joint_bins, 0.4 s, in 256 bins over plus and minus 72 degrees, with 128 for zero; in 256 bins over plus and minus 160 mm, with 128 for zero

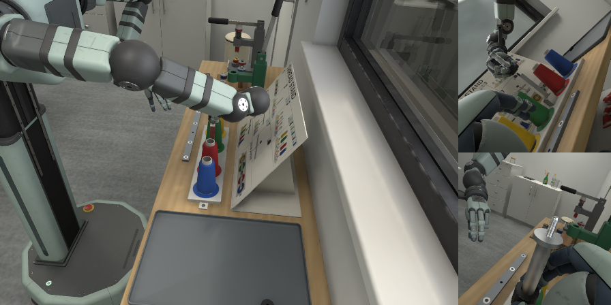R joints 92 8 38 47 -32 -74 -47, 499 0 931, -55 13 -83, 2 99 14, 18, tips 13 24 104, 20 54 105, 6 54 105, -9 36 47. L joints 75 68 18 134 -56 7 -141, 301 166 837, 36 -34 -87, -64 58 -50, 81, tips 13 11 103, 20 -89 104, 5 -89 105, -8 -34 56. Torso joints 755. Base. Camera 558 -787 1430, -1 78 -62, 100 6 7

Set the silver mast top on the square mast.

126 127 127 127 128 129 127 9 128 128 128 128 128 128 128 128 128 128 128 128 128 128 128 128 128 128 128 255 128 128 128 128 128 128 128 128 128 128 128 128 128 128 128 128
